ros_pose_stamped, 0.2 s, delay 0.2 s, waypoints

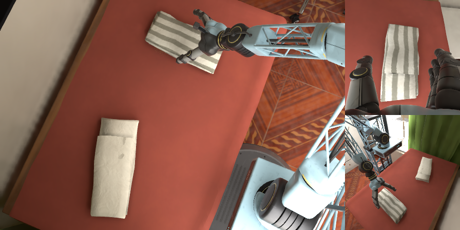R 531 -448 105, 62 -12 -78, -8 -99 8, 152, tips 0 -92 176, 30 90 178, 0 90 178, -30 90 178. Camera 396 57 1389, 7 -16 -98, -92 -38 0
pose: {position: {x: 0.5309, y: -0.4483, z: 0.1051}, orientation: {x: 0.943, y: -0.025, z: 0.329, w: 0.053}}
gripper: {position: 0.1523}
thumb: {thumb_x: 0.0000, thumb_y: -0.0924, thumb_z: 0.1760}
index: {index_x: 0.0303, index_y: 0.0903, index_z: 0.1782}
middle: {middle_x: 0.0000, middle_y: 0.0902, middle_z: 0.1782}
ring: {ring_x: -0.0303, ring_y: 0.0902, ring_z: 0.1782}

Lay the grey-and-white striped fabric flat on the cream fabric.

pose: {position: {x: 0.5498, y: -0.4491, z: 0.0550}, orientation: {x: 0.943, y: -0.030, z: 0.328, w: 0.056}}
thumb: {thumb_x: 0.0000, thumb_y: -0.0852, thumb_z: 0.1780}
index: {index_x: 0.0303, index_y: 0.0868, index_z: 0.1792}
middle: {middle_x: 0.0000, middle_y: 0.0870, middle_z: 0.1792}
ring: {ring_x: -0.0303, ring_y: 0.0870, ring_z: 0.1792}
